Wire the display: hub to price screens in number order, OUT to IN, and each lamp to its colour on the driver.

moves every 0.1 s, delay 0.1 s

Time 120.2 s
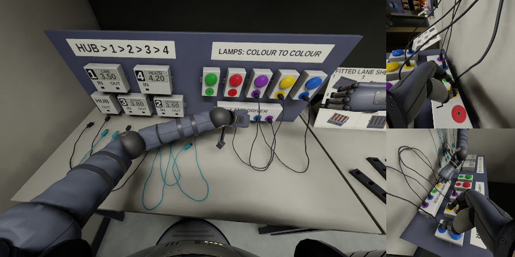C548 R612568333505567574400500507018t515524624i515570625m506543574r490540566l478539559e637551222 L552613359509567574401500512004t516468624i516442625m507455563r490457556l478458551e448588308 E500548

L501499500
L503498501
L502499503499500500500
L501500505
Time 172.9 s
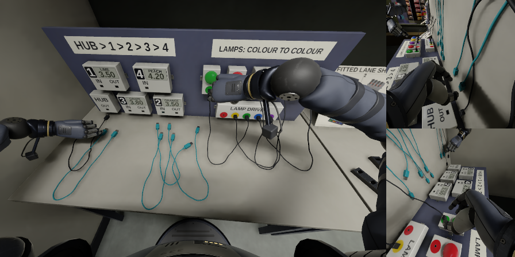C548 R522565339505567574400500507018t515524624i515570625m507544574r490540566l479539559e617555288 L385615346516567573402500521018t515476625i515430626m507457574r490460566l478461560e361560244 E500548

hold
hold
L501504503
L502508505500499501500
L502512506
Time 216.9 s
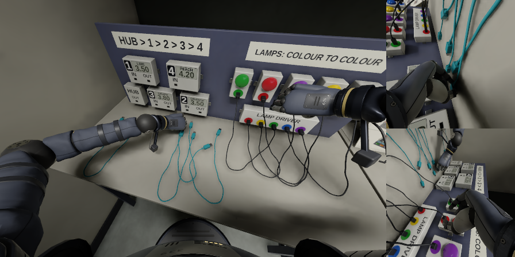C548 R569566327519567572403500526018t515524624i515570625m506543574r490541566l479539559e638551234 L481623365500567574400500501006t515469624i515439626m506457574r490460566l478461560e390578291 E500548

Lt501491498i502509497m500500498r500500498l501499498
Lt501485495i502514494m500500497r500500497
Lt502484494i503515494m500500497l501499497
Lt502483494i503516494m500500497r500500497
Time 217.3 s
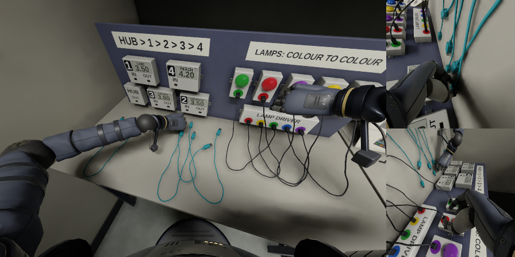C548 R569566327519567572403500526018t515524624i515570625m506543574r490541566l479539559e638551234 L481623365500567574400500501004t515468624i516441625m506457573r490460564l479460558e390578291 E500548

Lm500500497r500500497l500500498
Lm500500497r500500497l500500498
R498501500 L500498500m500500497r500500497l500500498
R491503503 L500491500500501500500
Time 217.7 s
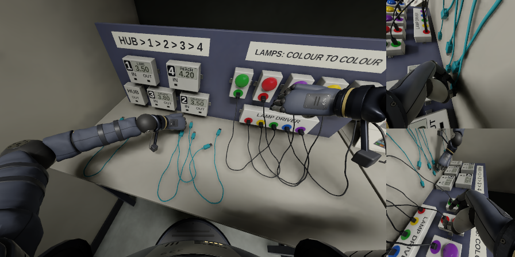C548 R569566327519567572403500526018t515524624i515570625m506543574r490541566l479539559e638551234 L481623365500567574400500501003t515467624i517441625m506456569r490460561l479460556e390578291 E500548

R483507507500501500500 L500480500500502500500m500500497r500499497l500499498
R472512513500503500500 L499467500500503500500
R462515517500505499500 L498457500499504500500m500500497l500499498
R455517519500508499500e483505571 L497451500499505500500e497481502
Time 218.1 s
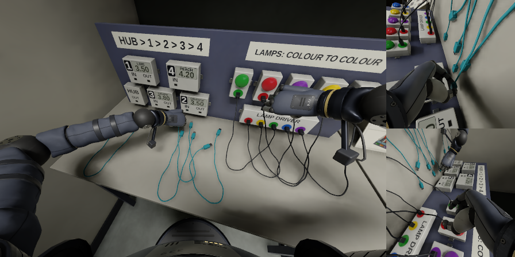C548 R562569330521567572404500528018t515524624i515570625m506543574r490541566l479539559e637552244 L481614365502567574400500503003t515467624i517441625m506456565r490459558l478459553e388573292 E500548

R453518519500510500500 L493449500500505500500m500499498r500499499l500499498e492467499
R452517519501510500500 L482452498500505499500
R452518519501510500500 L472455497500505500500
R453519519501511500500 L464462495500506500500t503484495r499499499
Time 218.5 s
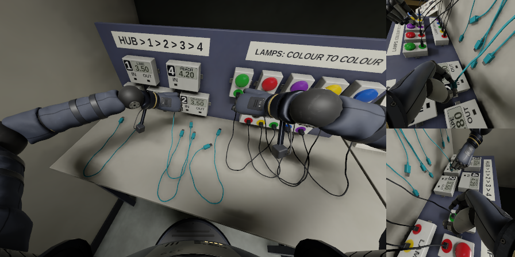C548 R543576338530567568408501540018t515524624i515570625m506543574r490541566l479539559e626555275 L478593365508567574401500511004t515467624i517441625m506455563r490458557l478458551e384559290 E500548

R453522520500511500500 L458466496500506500500
R454524519500510500500 L456468496499505500500
R456526518500510500500 L457469495499505500500
R458527518501510500500e444513530 L459470495500505500500
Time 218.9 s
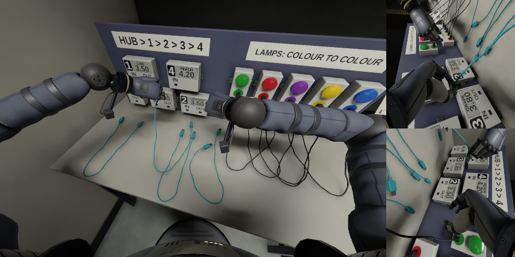C548 R523586346540567562416500554018t515524624i515570625m506543574r490541566l479539559e603562300 L461578363514567573402500519004t516467624i517441625m506455563r489458556l478458551e375554280 E500548

R459529518501510500500 L462472496500505500500
R460531518500510500500 L470478497
R461533517500510500500 L480485498500502500500
R465534517500508500500 L490492499
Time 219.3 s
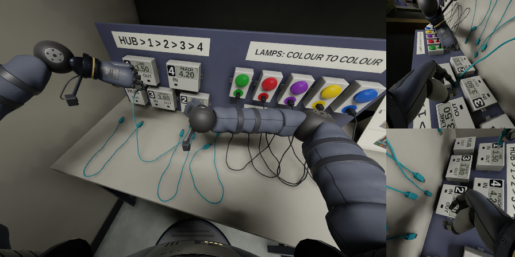C548 R505598354550567555426500567018t515524624i515570625m506543574r490541566l479539559e580569311 L445566361519567572403500525004t516467624i517441625m506455563r489458556l478458551e371553273 E500548

R470533515500505500500
R481528512
R491522508e490507499
R497512504
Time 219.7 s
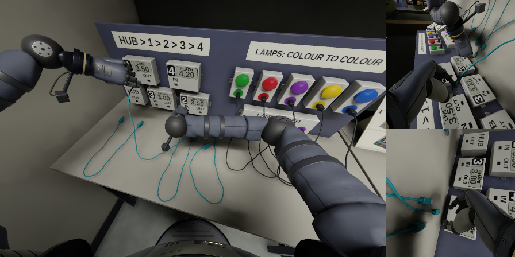C548 R492612360555567551432500573018t515524624i515570625m506543574r490541566l479539559e563576312 L443564360519567572403500526004t516467624i517441625m506455563r489458556l478458551e370553272 E500548

R500503501
hold
R501500500
hold
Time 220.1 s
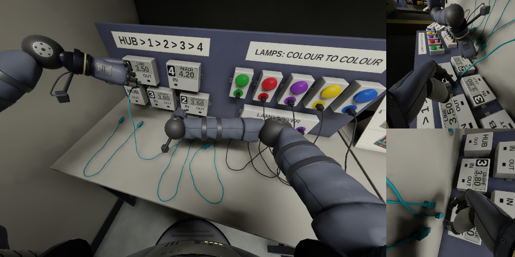C548 R491615361554567551431500573018t515524624i515570625m506543574r490541566l479539559e562577312 L443564360519567572403500526004t516467624i517441625m506455563r489458556l478458551e370553272 E500548

R502500500500498500500
R502500500500494500500
R503500499500490500500
R504500499500487500500
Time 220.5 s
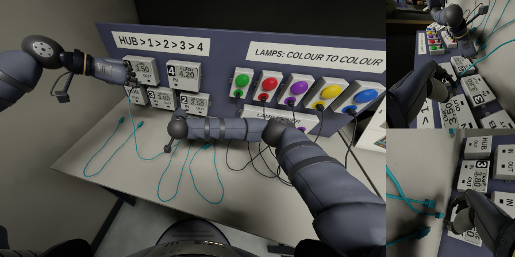C548 R492615361551567554427500569018t515524624i515570625m506543574r490541566l479539559e564577312 L443564360519567572403500526004t516467624i517441625m506455563r489458556l478458551e370553272 E500548

R506500500500485500500
R506500500500484500500
R506500499500484500500 Lt503483495i501515495r500499500
R506500499500484501500
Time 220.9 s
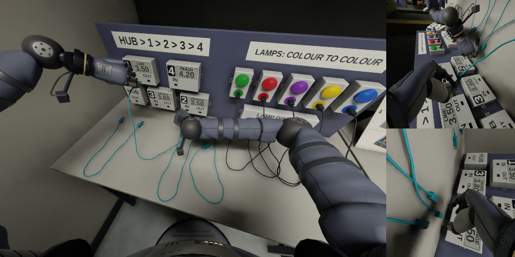C548 R493615361538566564414500551018t515524624i515570625m506543574r490541566l479539559e574575310 L443564360519567572403500526004t516467624i517441625m506455563r489457556l478458551e370553272 E500548

R505500499500484501500
R505500499500486500500e521490495
R504500499500489500500 Lt502485495i503517494
R503500500500493500500
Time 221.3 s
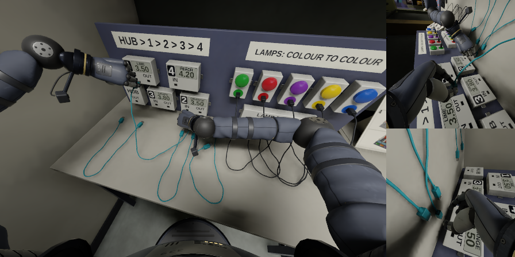C548 R495615361523566571405500531018t515524624i515570625m506543574r490541566l479539559e585573308 L443564360519567572403500526003t518466624i516440626m506455563r490457556l478458551e370553272 E500548

R501501500499496500500
hold
Lt500485495
hold
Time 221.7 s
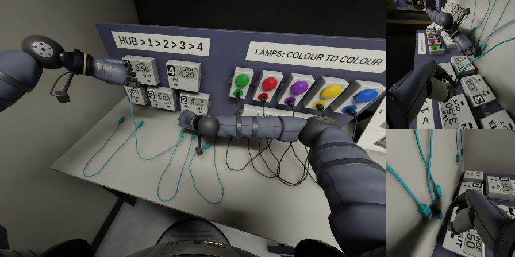C548 R495615361519567572403500525018t515524624i515570625m506543574r490541566l479539559e588571307 L443564360519567572403500526003t518466624i516440626m506455563r490457556l478458551e370553272 E500548

R501501501
R501507503500502500500
R501514506500503500500t500503500i500497500
R500517505500503500500t500504500i500496500
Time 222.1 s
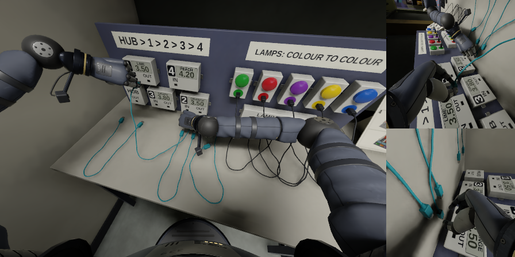C548 R496617362520567572404500527018t515524624i515570625m506543574r490541566l479539559e587572307 L443564360519567572403500526003t518466624i516440626m506455563r490457556l478458551e370553272 E500548

R500517503t500504500i500496500
R500511501t500504500i500496500
Rt500503500i500496500
Rt500503500i500496500
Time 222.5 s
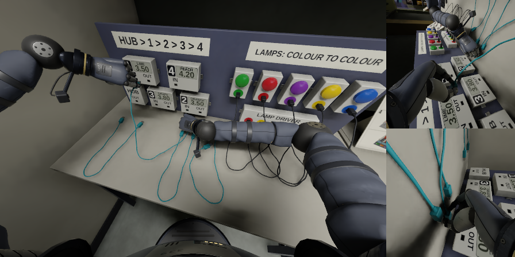C548 R496623363522567571404500529011t515529624i515566625m506543574r490541566l479539559e586576306 L443564360519567572403500526003t518466624i516440626m506455563r490457556l478458551e370553272 E500548

Rt500503500i500496500 Lt499486495i502518493
Rt500503500i500495500
Rt499503500i500495500
Rt499500500i500499500
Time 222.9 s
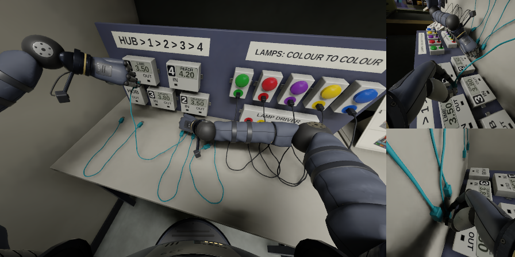C548 R496623363522567571404500529006t515532624i515561626m506544574r490541566l479539559e586576306 L443564360519567572403500526004t516466624i516440625m506455563r490457556l478458551e370553272 E500548

R500498500t500507498i501494498m500500499r500500499l500500499 L499500500
R499490501t502513496i502488495m500500497r500500497l500500497 L496500501
R497480501t502517494i503484494l501500497 L492500502
R491468501m500500497r500500497 L486500503
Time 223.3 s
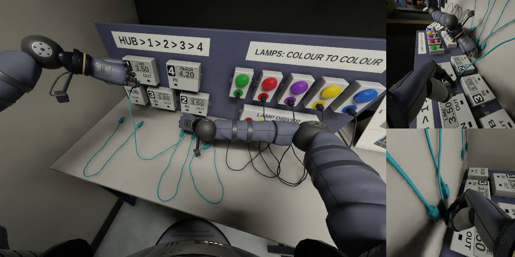C548 R495620364522567571404500529004t515533624i516559625m506544573r490541565l479539558e586575307 L441564361519567572403500526004t516466624i516440625m506455563r490457556l478458551e370553272 E500548

R484459502500499500500m500500497r500500497l501501498e490474510 L481500504e498498496
R479453503m500500497l500500498e483470512 L477499506e497497497
R476452504500499500500i502484494m500500497r500500497l500500498e481470511 L475499507
R475452505m500500497r500500497l500500498 L476500506
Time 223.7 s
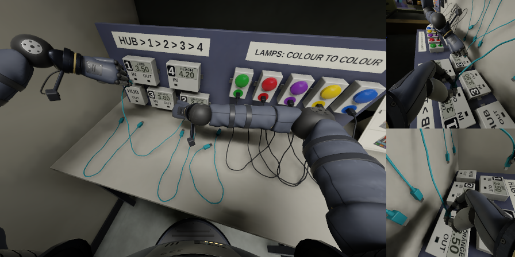C548 R488603364521567571404500528003t515533624i516560625m506544569r490540562l479539555e581566310 L433564363519567572403500526004t516466624i516440625m506455563r490457556l478458551e369553270 E500548

R475452507500499500500 L480500505
R477454509t502516495m500500497r500501497l500501498 L485500504
R480459512500499500500 L489500503
R488471515m500500497r500501498
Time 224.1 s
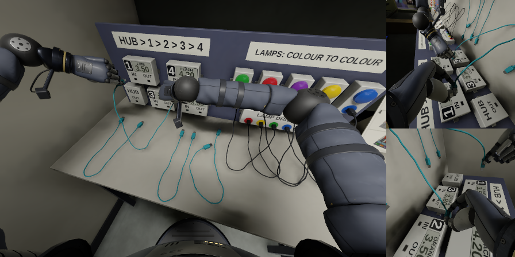C548 R478582368520567572404500527003t515533624i516559625m506544566r490541558l479540552e571554314 L425564365519567572403500526004t516466624i516440625m506455563r490457556l478458551e369553269 E500548

R496484516m500501498r500501498l500501499
R500494510 L501499500
R501498504
hold
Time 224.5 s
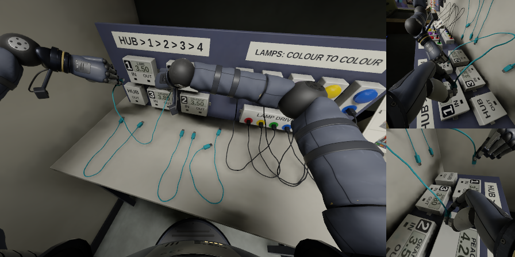C548 R475576373520567572404500526004t515533624i516559625m506545563r490542556l478541551e567549315 L424564365519567572403500526004t516466624i516440625m506455563r490457556l478458551e369553269 E500548

hold
hold
hold
R501501501501500504500
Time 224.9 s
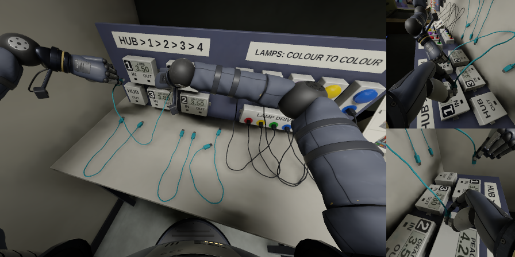C548 R476576373520567572404500526004t515533624i516559625m506545563r490542556l478541551e567549315 L424564365519567572403500526004t516466624i516440625m506455563r490457556l478458551e369553269 E500548

R501501503502500507500
R502500505e506502499
R502499505
R501499505
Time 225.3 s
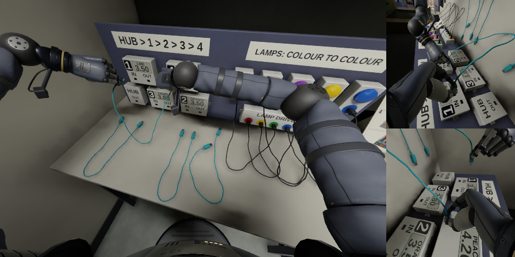C548 R476576375515567573404494526004t515533624i516559625m506545563r490542556l478541551e569551314 L424564365519567572403500526004t516466624i516440625m506455563r490457556l478458551e369553269 E500548

R502500505
R503501504 L500500500
R503501504 Lt499485495i503517494
R503501504
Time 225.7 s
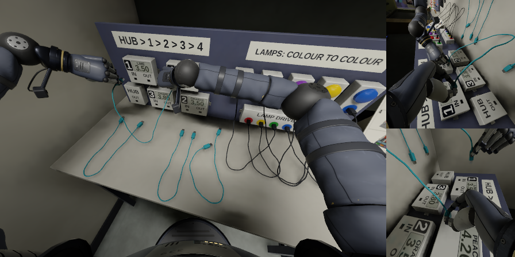C548 R476576376515567573404494526004t516533624i516559625m506545563r490542556l478541551e569550315 L424564366519567572403500526004t516466624i516440625m506455563r490457556l478458551e369553270 E500548

hold
hold
hold
hold
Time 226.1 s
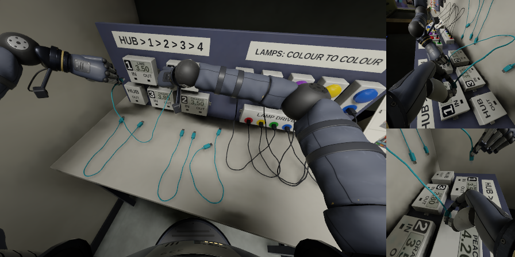C548 R477576377515567573404494526004t516533624i516559625m506545563r490542556l478541551e569551315 L424564366519567572403500526003t514466624i516440625m506455563r490457556l478458551e369553270 E500548

Lt502485495
Rt502521492i503480492r500501500
R504501506t504532486i506470485
R505501508t504534483i507467482
R506501510t504534483
